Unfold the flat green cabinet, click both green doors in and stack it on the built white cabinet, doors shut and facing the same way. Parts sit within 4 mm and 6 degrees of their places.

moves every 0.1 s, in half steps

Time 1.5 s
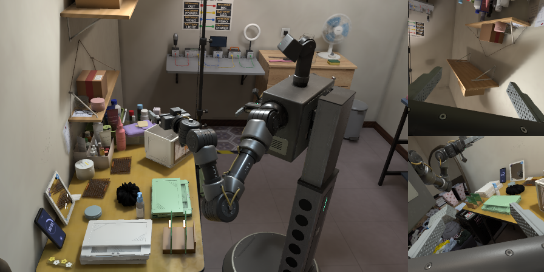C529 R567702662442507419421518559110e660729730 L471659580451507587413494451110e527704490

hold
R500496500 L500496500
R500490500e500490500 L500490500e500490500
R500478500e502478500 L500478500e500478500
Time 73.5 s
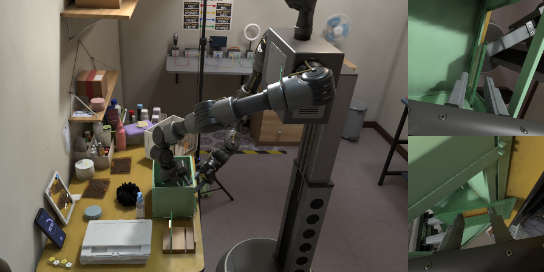C529 R502756582439534429547588501041e564694678 L495746570544588518588454509028e516645542

L477454490
L463430485
L461424482
R504498500 L460434480504498504500
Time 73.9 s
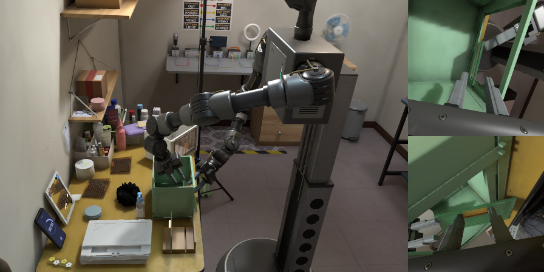C529 R502756582439534429547588501041e564694678 L489734567544588518588454509028e512636539

R508494501500500504500 L458448476509496511500
R512492501501500512500 L455466470514496519500
R518492500502500522500 L449478465518496528500e490468389
R522492498501502532500 L445486463521494532500e501478380
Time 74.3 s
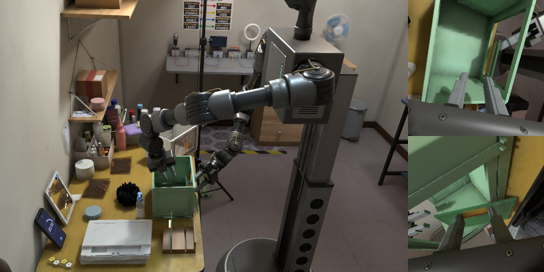C529 R505754582436528429538593502041e566694678 L479726561529591528594467508028e508628523

R526492498501506536500 L445488465523494534500
R528494499501510536500 L447488467523494534500
R530492499501512534500 L447488467523494534500
R529490495499516532500 L452496473519494532505
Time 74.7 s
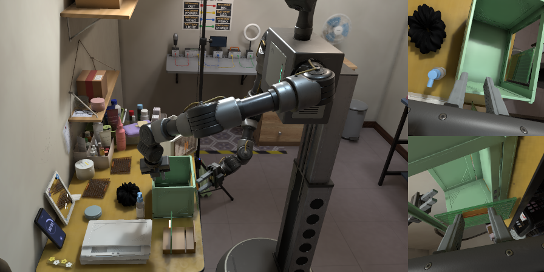C529 R511753582426511434514599501041e575698670 L468724554506590543599489508028e511627501

R525490490500518526500 L461508484516494526500
R520488484500518518500 L474524500512496517500
R516488481499518512500 L483540514507498509500
R510490483499518508500 L491552529504500504500
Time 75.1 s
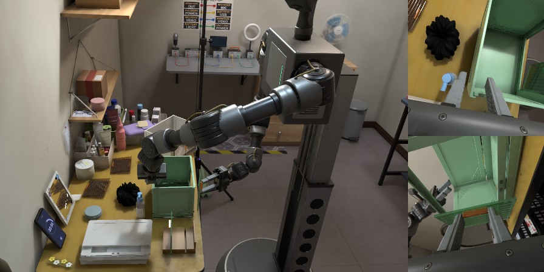C529 R515751579418501443502600500041e584700657 L463729555496587550600499510033e514633497

R505492486500514504500 L495558536
R499494492500508502500 L497560534
R495498493 L497560534
R492500497 L497546528
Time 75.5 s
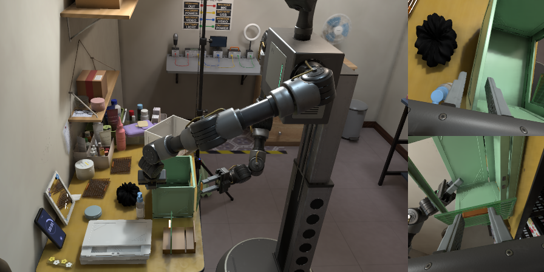C529 R514750577415500448500600500041e587700650 L462742561496586550600499510033e514642509

L499524516
hold
hold
L502500498500498500467
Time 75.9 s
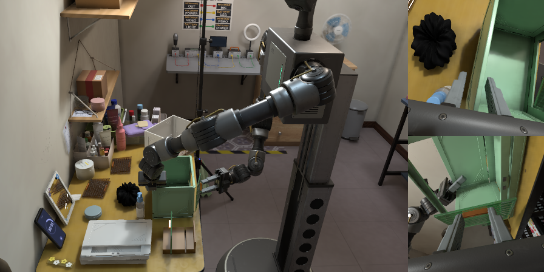C529 R514750577415500447500600500041e586700650 L462743562496586550600499510033e515645512

hold
L500500500500500500500
hold
hold
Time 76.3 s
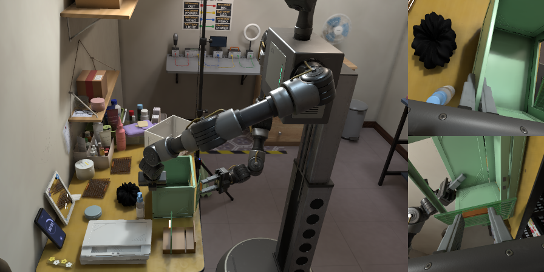C529 R514750577415500447500600500041e586700650 L462743562495586550599500510006e515645512

hold
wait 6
R498498500
R496498502498498502500
R494500501
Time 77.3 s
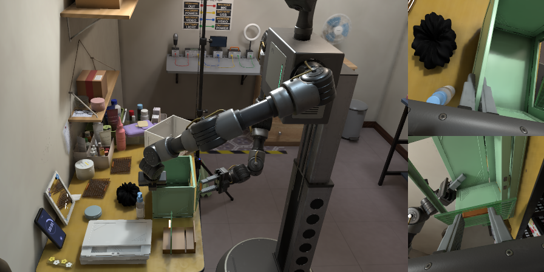C529 R514750577415500447500600500041e586700650 L462743562495586550600500510006e515645512

R494500499
R494500499
R494500499
hold
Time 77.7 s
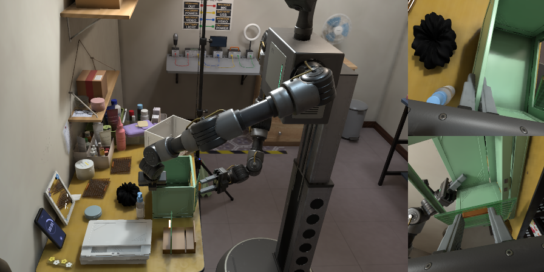C529 R512750577415499447500600499041e585700650 L462743562495586550600500510006e515645512

hold
R500498500
hold
hold
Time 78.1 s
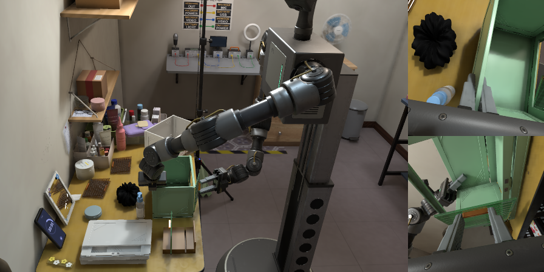C529 R512750577415499447499600499041e585700650 L462743562495586550600500510006e515645512

R494500501500502498500
R488500501
R484500503
R486500503
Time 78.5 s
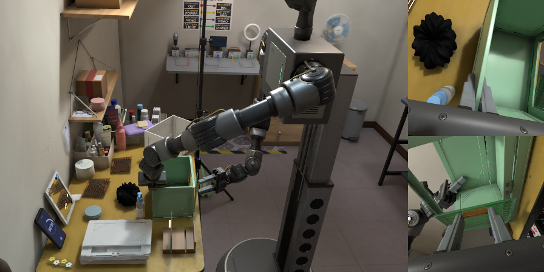C529 R510750577415500447500600500041e584700650 L462743562495586550600500510006e515645512

R488500503
R488500501
R486500501
R488498499
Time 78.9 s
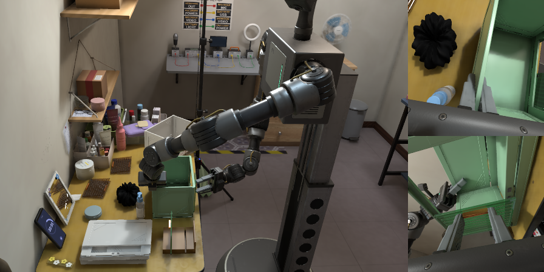C529 R507750577415500447500600499041e582700650 L462743562495586550600500510006e515645512

R492498499
hold
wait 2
R498500500498500498500
R498500500500500496515
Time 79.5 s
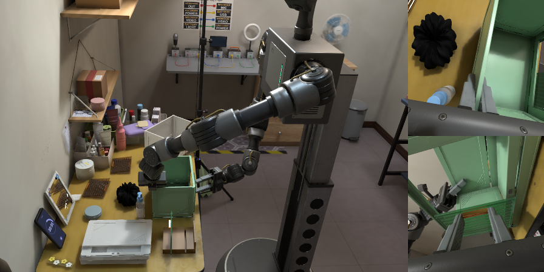C529 R507750577415500447500600499041e582700650 L462743562495586550600500510006e515645512

hold
hold
hold
hold
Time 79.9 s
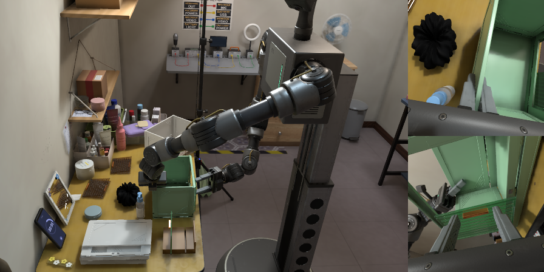C529 R507750577415502447502600500056e581700651 L462743562495586550599500510006e515645512

hold
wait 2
R504500496500484502500
R509498491500470504500
R509498489500466504500
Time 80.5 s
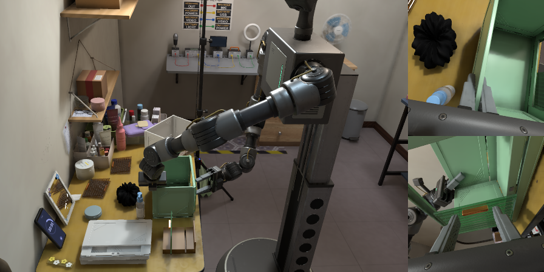C529 R507750576421500439501600500056e578699655 L462743562495586550599500510006e515645512

R510500481500470502500
R507500469500482502500
R506498458
R502498458500498500500
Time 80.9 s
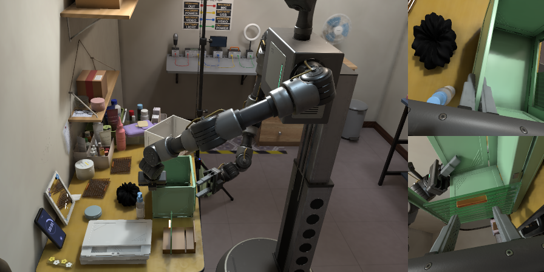C529 R509750570430499429499600499056e574699656 L462743562495586550599500510006e515645512

R497500472
R492500483
R492500495
R494500499
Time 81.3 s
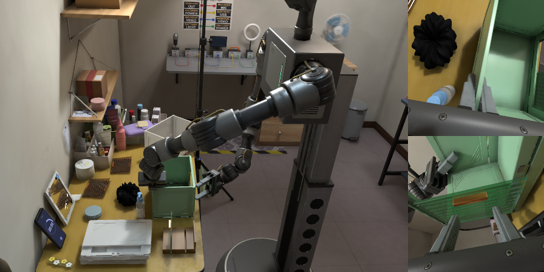C529 R508750566430499429500600499056e573699652 L462743562495586550599500510006e515645512

hold
R498500500
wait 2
R496500500 L504498500
R494500499 L508498501
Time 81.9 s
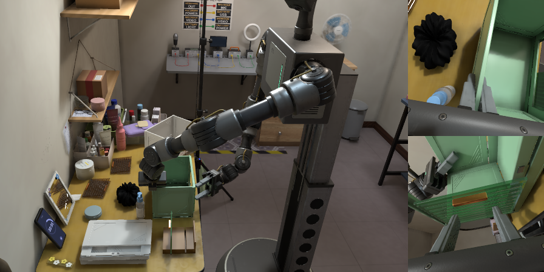C529 R508750567430499429500600499056e573699652 L462743562495586550599500510006e515645512

R490500499 L510500501
R488500499 L512500501
R484500499 L514502503
R482498498 L516502503
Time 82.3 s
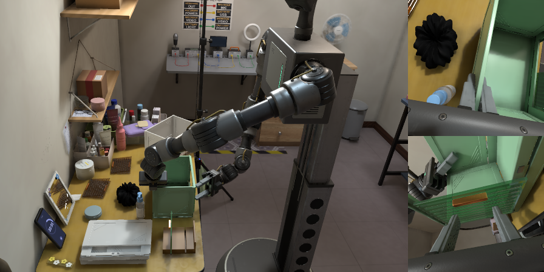C529 R507750566431499428499600499056e573699652 L462743562493586550599502511006e515644510

R480498498 L518504504
R476498498 L522504506
hold
hold
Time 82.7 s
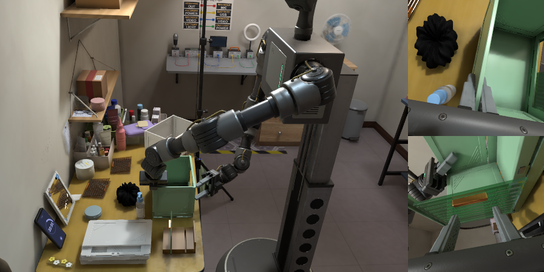C529 R507750566431499428499600499056e572699651 L462742562492586550599503511006e515644508

hold
R486500499 L516506505
R494500499 L510506505
R502500500 L504506504
R514498501 L500504504501502494528
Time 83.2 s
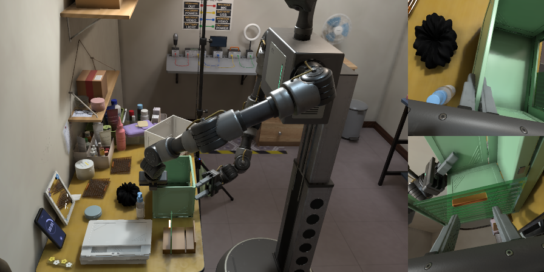C529 R507750567430499428499600499056e573699652 L462743562494586550599501510006e515645510

R542490504
R570482508500500498500
R570472521499498494500e522500570
R551462533495496486500e504492587 L500494496
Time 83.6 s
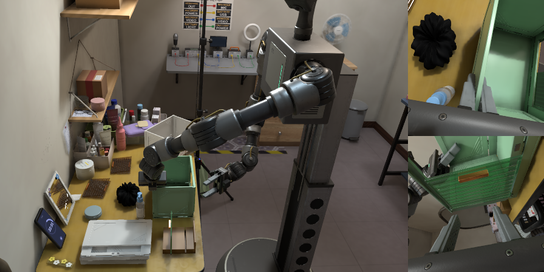C529 R518746568430501428501600500056e578699660 L462743563495586550600500510006e515645512

R515452550494494477500e482482609 L502466480
R490446561493492469500e467470621 L501434464
R475440570491492465500e454460626 L505422450498496500500
R471436572489490463500 L508428453498494498500e499440424
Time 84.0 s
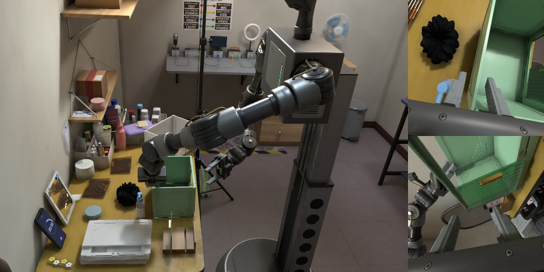C529 R518736580435511425522597495056e572694684 L462733557495587549599500511034e514637500

R471436570489490463500 L510446457497486494500
R469436571489490463500 L510462461495480491500
R471438572491492463500 L511478465493472489500
R469438571491492465500 L513488465491466487505
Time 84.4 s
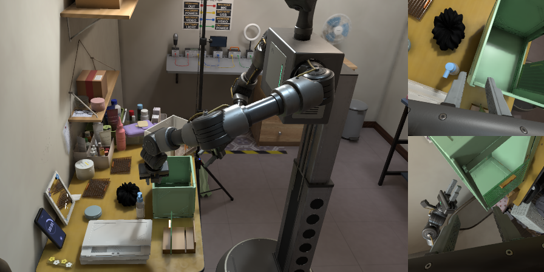C529 R513723595444522420547588491056e563681706 L464724548492589545597496524034e516630489

R465444569491492463500 L515496467489464487500
R460452567493494463500 L515498467489464487500
R450460564497498464500 L515496467489462487500
R446470559499498464493 L515496467489462487505
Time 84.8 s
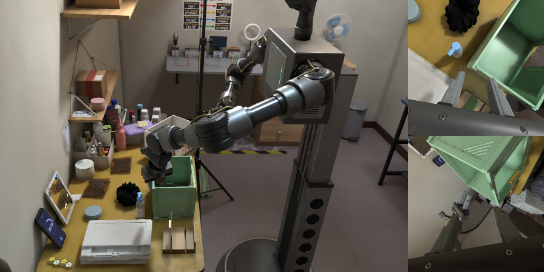C529 R505713608454532418568572490056e555665721 L467723542490593536586490549039e518629484

R439480555501500464500 L515496467489464487500
R433488554504504462488 L517496465489464487500e503490488
R425496549507506463500 L515496465489462487500e503488490
R419504549509508463494 L517496467489462487504
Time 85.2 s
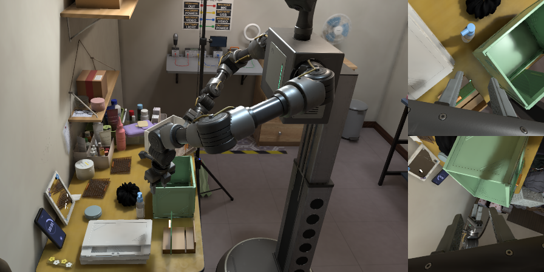C529 R492710619462545419584553489044e547653726 L471723535490596527569487571044e519627481

R416510544511508463500 L517496467489464487500
R416514544511508463495e438464480 L517494467489464487500
R414512544513510463500 L517494467489464487500
R420512541513510465500 L517494467489464487504
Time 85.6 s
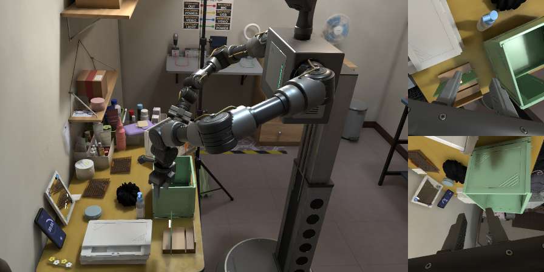C529 R476712627470558424594533488033e535646722 L474722529493598518550488586048e520626480

R449506525508506477500 L517496467489462487500
R481502510 L517494467489462487500
L519494466487462487500
L521492468487464487500
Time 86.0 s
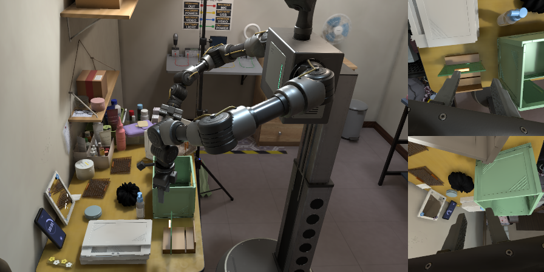C529 R468714632475565428597520485033e530644719 L477720522499600508522492597052e520626479

L519496470489464487500
L517504471491466489505
L514526475493472491500
L512552481493480493500e496524518
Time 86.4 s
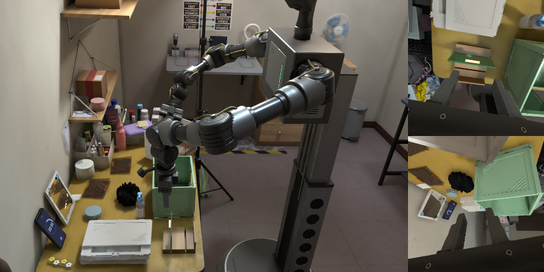C529 R468714632475565428597521485033e530644719 L481722516505600502498498600057e520627480

L507582491496490496500
L502594498
L502566500
hold
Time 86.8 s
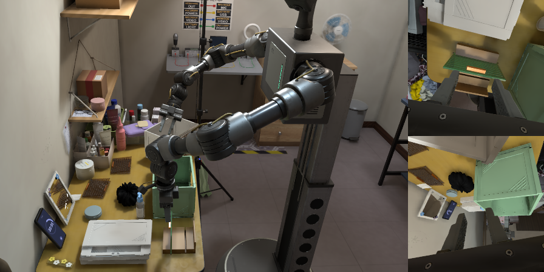C529 R468714632475565428597521485033e530644719 L482738515508600501493500600057e520636486

L500502500
L502500500
hold
L500510500
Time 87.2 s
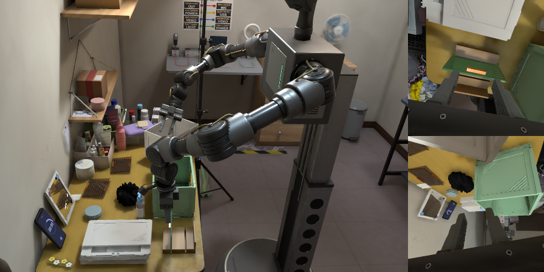C529 R468713632475565428597521485033e530644719 L482738515507600501493499600057e520636486

L498530500
L498542502
L498542502
L500536500
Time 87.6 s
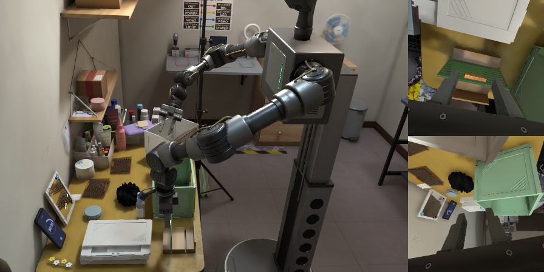C529 R468714632475565428597521485033e530644719 L481745515507600501493500600057e520641489

R500500500 L500528500
L500518500
L500508500
hold
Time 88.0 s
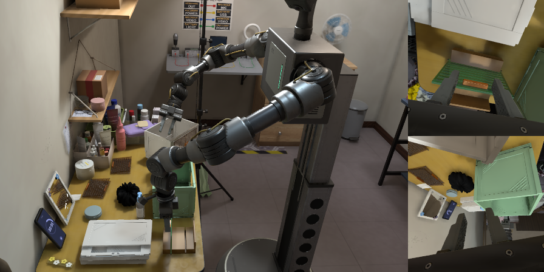C529 R468714632475565428597521485033e530644719 L481749515507600501493499600057e520644492

hold
L500498500498500502460
L500498500498500500460
L500500500500500500460
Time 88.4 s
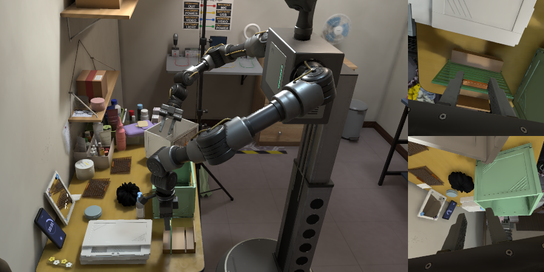C529 R468714632475565428597521485033e530644719 L481749515507600500493500600041e520644492

L500500500500500500490
L500500500500500500490
L500500500500500500490
hold
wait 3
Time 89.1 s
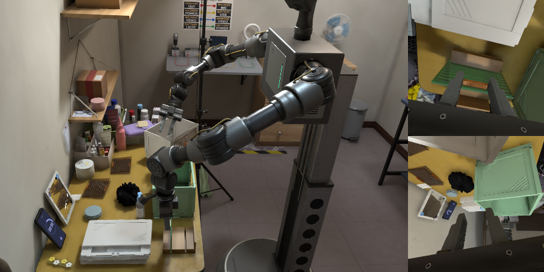C529 R468714632475565428597521485033e530644719 L481749515507600500493500600041e520644492

L500476500
L500450500
L500424500e495448463
L502412500e498444462
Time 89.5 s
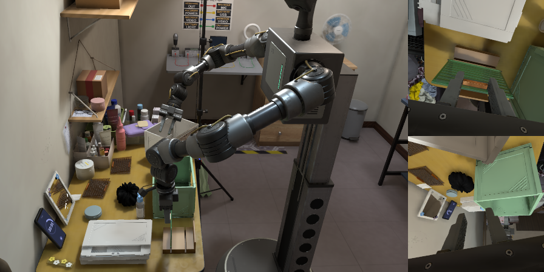C529 R468714632475565428597521485033e530644719 L481738515506600500493500600041e520638487

L502406498500502502500e498442462
L504408498500506504500e504442458
L506422501499512510500
L510440501498518518500
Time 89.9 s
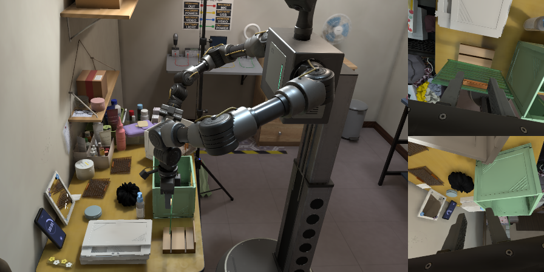C529 R468714632475565428597521485033e530644719 L482721515501600499499501600041e520627479

L512458501498524524500
L514466501497526528500
L514470501497528528500
L514470501497528528500
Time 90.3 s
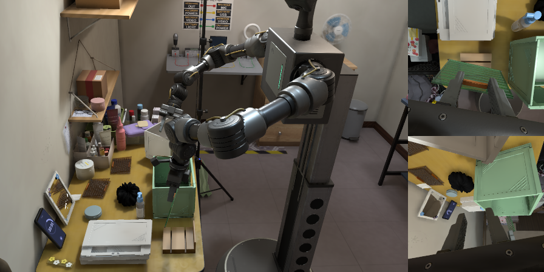C529 R468714632475565428597521485033e530644719 L485714515481598499517504598041e526623469

L512470501497528528500
L512470503497528528500
L514468503497528530500
L516468503497528530500
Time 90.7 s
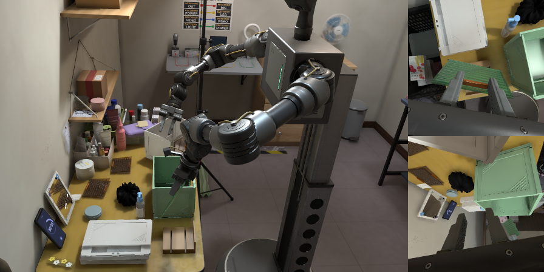C529 R468714632475565428597521485033e530644719 L487708516462592502535512593041e533622461

L516468503497528530500e544498460
L514468505497528528500e546500460
L515470509497528528500e552508459
L519472516499528528500e560516457
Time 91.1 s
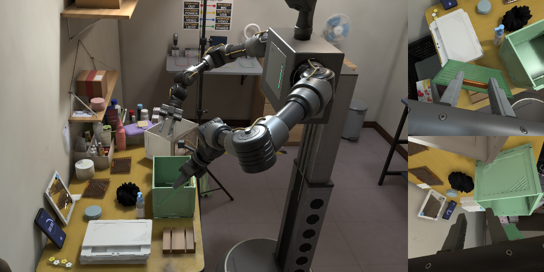C529 R468714632475565428597521485033e530644719 L490701517446583510549522584041e542622452

L522474524501528530500
L525476532503526530500
L528480543503526530500
L531482553505524533500
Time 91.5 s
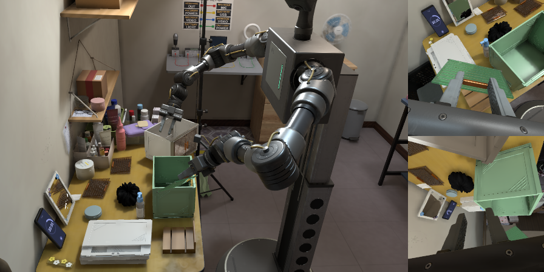C529 R468714632475565428597521485033e530644719 L496697525433571522558532575041e555629445

L534486565509524533500
L538488572511524533500
L539490580511524533500
L540492584511522533500
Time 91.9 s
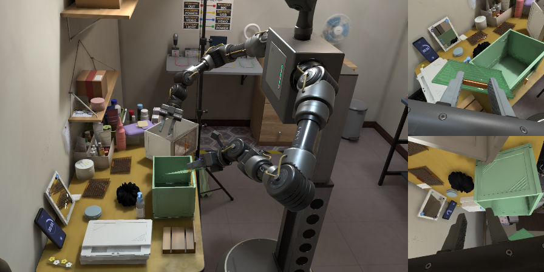C529 R468714632475565428597521485033e530644719 L503695540425553538563541567041e569648447

L540496586509520535500
L541498582505518535500e541596556
L539500578501518534500
L539500576499518534500
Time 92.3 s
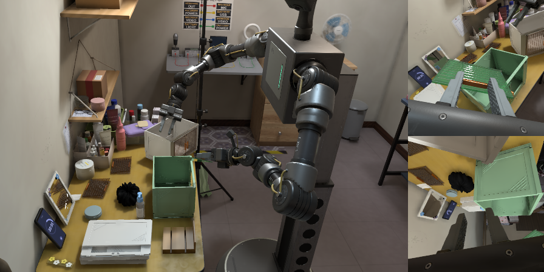C529 R468714632475565428597521485033e530644719 L511695555420534550560553560041e577667457

L538502572495516536500
R499502494502498498500 L536504566493514535500
R488514459513492493500 L532506561489512535500
R475528421523486486500 L531506557487512535500
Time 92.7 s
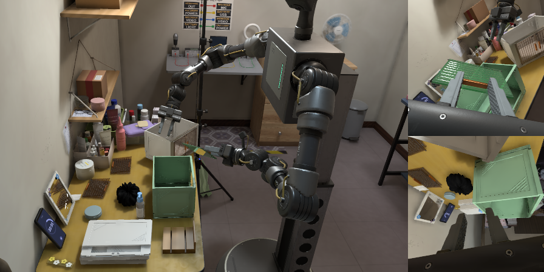C529 R466715627480569431598519490033e527644716 L519695569419518556550571550041e584678467

R469534397528480480500 L529508555485510535500
R469538397528480479500 L527508551485510535500e510532543
R474538407526484482500 L529508553485510535500e504526541
R481540418523486486500 L533506555483510537500e502524538
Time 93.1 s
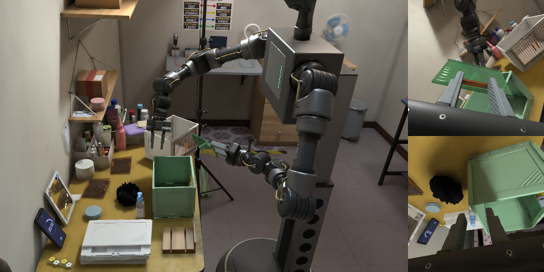C529 R461722609496581442600507503033e508643688 L523697578420506560536584540041e586685476

R488544433517490490500 L533508557483510535500
R491548441513492493500 L531512555483510535500
R496554453 L526520549483510531500
R498556460504498498500 L518530540485508527500
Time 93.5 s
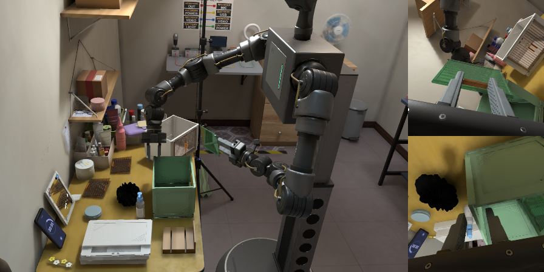C529 R459734596504586450600501510033e502644664 L530700590425494565515595526041e587689484

R503560466 L513544531486504523500
R503554468500500500467 L508554527484502519500
R502534480500502502500 L501566516485500515500
L493578509485500511500
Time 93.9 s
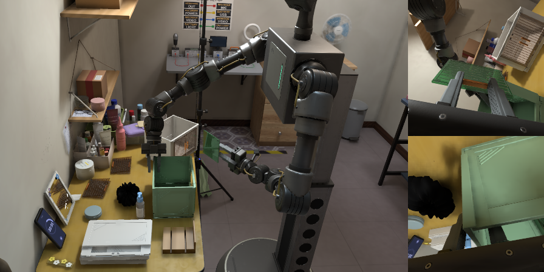C529 R460742591505586450600500510023e504649649 L531712594426491567502599516041e587692491

L486592501485496507500
L478600496486494503500e504516545
L475606490488492501500e503516551
L473610485486492499500
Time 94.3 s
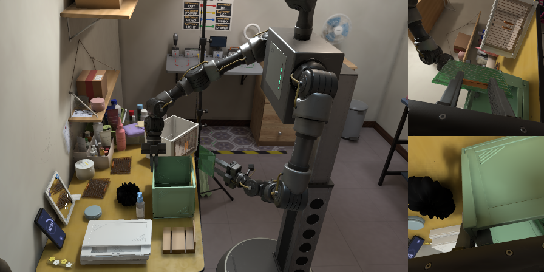C529 R459742591505586450600500509006e504649650 L526733593424495565499600507041e588696499

L473614485486492497500
L475606488488492497500
L487570493492494497500
R500500500 L496528496
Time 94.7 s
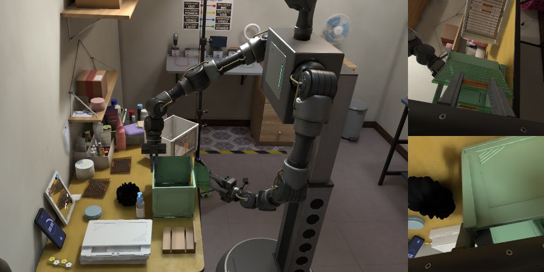C529 R459742591505586450600500510006e504649650 L522749591422499562500600501041e591699513

hold
hold
hold
L498500504500502502500
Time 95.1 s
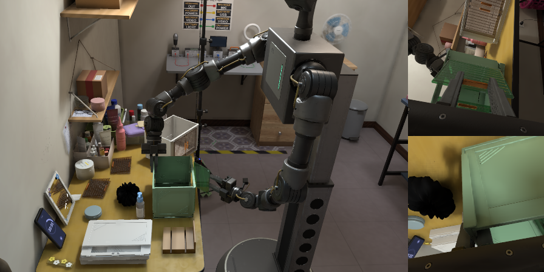C529 R459742591504586450600500510006e504649650 L522750591421500562500600500041e591699513

L493500509
L491500511500502502500
L493498509
L497500506
